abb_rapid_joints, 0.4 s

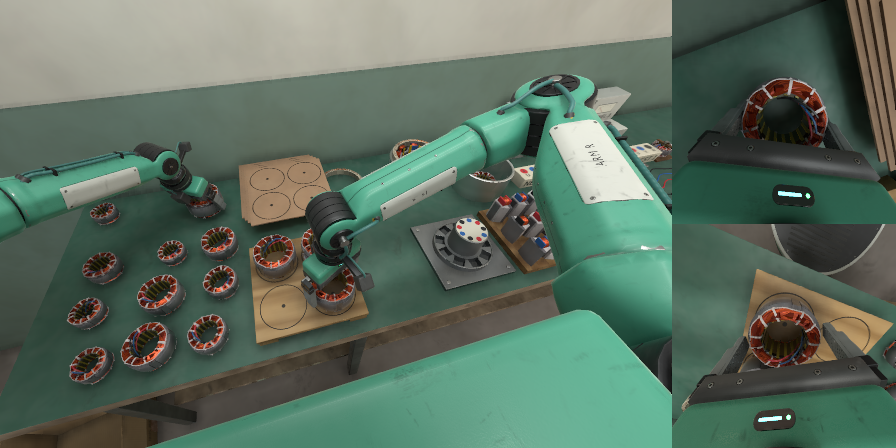R joints 93 32 -111 128 -100 73 -112, 404 -89 78, 0 0 -100, -49 87 0, 110. L joints 87 30 -108 68 91 -52 9, 780 201 36, 28 -17 -95, -50 -86 0, 99. Torso joints 626. Base. Head -16 50. Camera 135 -19 612, 62 -17 -77, -27 -96 0
T_ROB_R: MoveAbsJ [93.3,31.5,-110.6,127.8,-100.0,73.3,-112.3], vmax, fine, tool0;
T_ROB_R: g_MoveTo 110.0;
T_ROB_L: MoveAbsJ [86.7,30.0,-107.9,68.2,91.3,-51.7,9.2], vmax, fine, tool0;
T_ROB_L: g_MoveTo 98.9;
Set_torso [625.9];
Set_base [0.0,0.0,0.0];
Set_head [-15.5,49.8];

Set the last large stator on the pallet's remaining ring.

T_ROB_R: MoveAbsJ [97.7,35.7,-105.7,128.6,-92.8,74.9,-110.2], vmax, fine, tool0;
T_ROB_L: MoveAbsJ [94.6,35.4,-108.9,86.8,87.7,-55.8,20.5], vmax, fine, tool0;
T_ROB_L: g_MoveTo 88.6;
Set_torso [627.7];
Set_base [0.1,0.0,0.0];
